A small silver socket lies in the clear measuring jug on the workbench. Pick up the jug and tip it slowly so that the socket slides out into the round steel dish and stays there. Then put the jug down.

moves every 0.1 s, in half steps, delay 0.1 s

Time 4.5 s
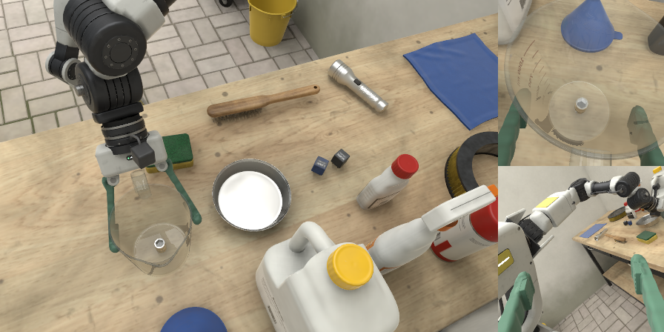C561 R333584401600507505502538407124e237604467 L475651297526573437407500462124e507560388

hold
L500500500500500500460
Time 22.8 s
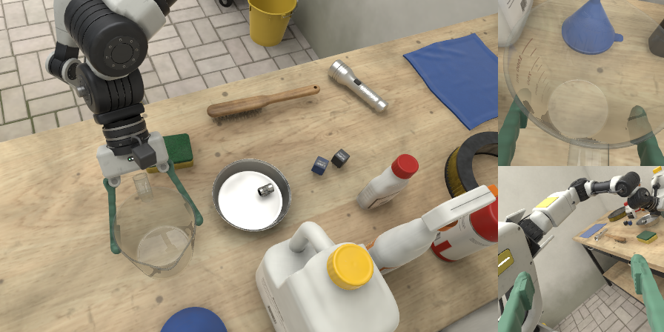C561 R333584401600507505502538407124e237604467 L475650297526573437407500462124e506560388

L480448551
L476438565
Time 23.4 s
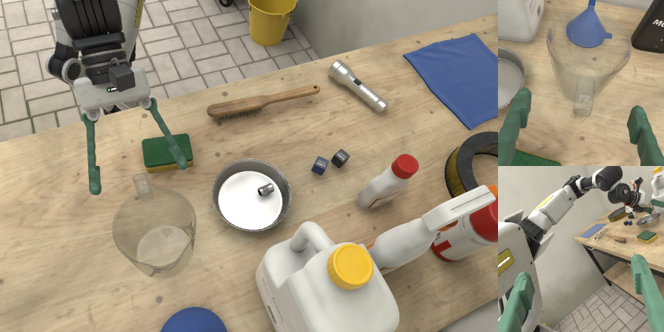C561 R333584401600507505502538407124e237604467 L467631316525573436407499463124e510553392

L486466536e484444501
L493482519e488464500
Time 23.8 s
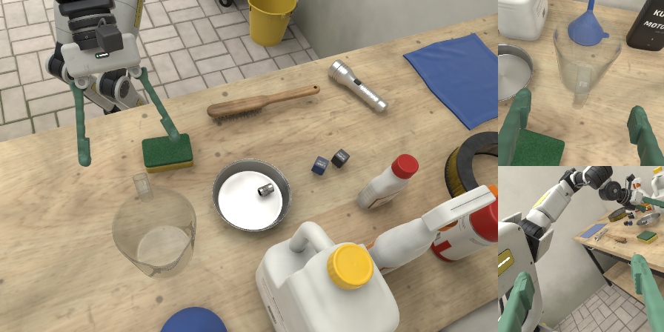C561 R333584401600507505502538407124e237604467 L465625322526573436407500462124e508544392

hold
L500498500
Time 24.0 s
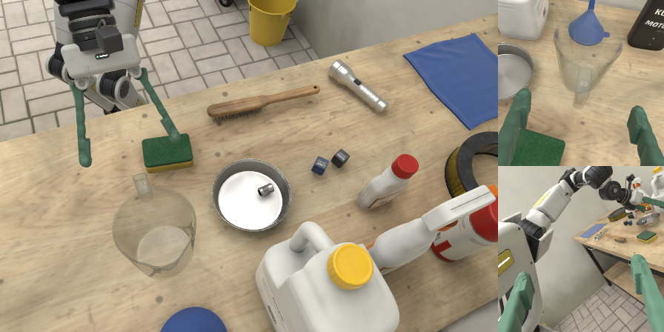C561 R333584401600507505502538407124e237604467 L465625322526573437407500462124e507544392

hold
hold
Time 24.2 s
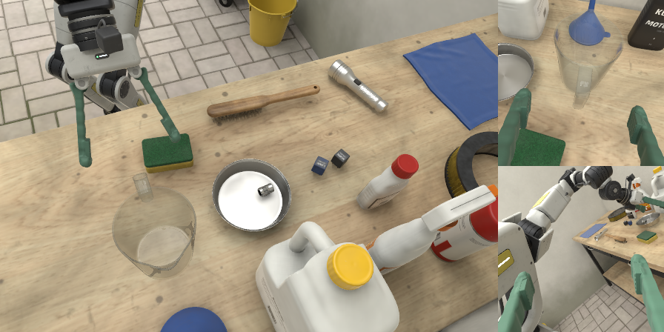C561 R333584401600507505502538407124e237604467 L465625322526573437407500462124e507543392

hold
hold
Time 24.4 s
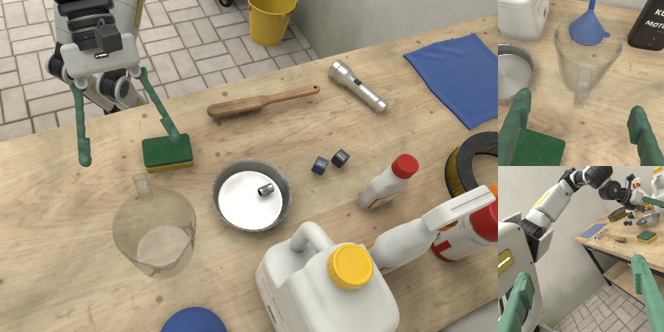C561 R333584401600507505502538407124e237604467 L465625322526573437408500462124e507543392

hold
hold
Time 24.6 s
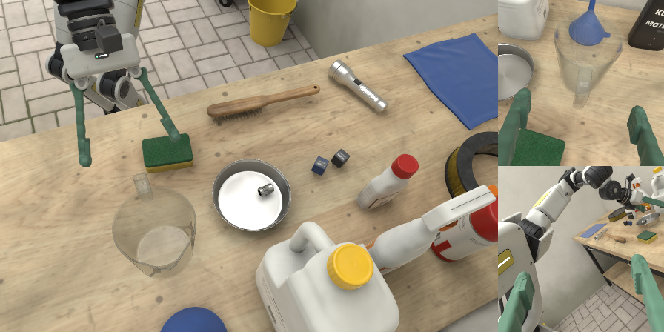C561 R333584401600507505502538407124e237604467 L465625322526573437408500462124e507543392

hold
hold
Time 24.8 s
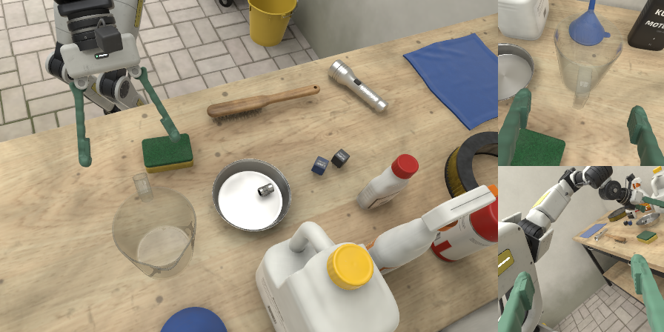C561 R333584401600507505502538407124e237604467 L465625322526573437408500462124e507543392

hold
hold
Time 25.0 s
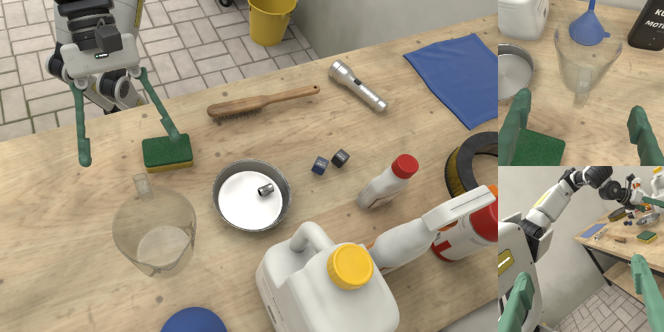C561 R333584401600507505502538407124e237604467 L465625322526573437408500462124e507543392

done
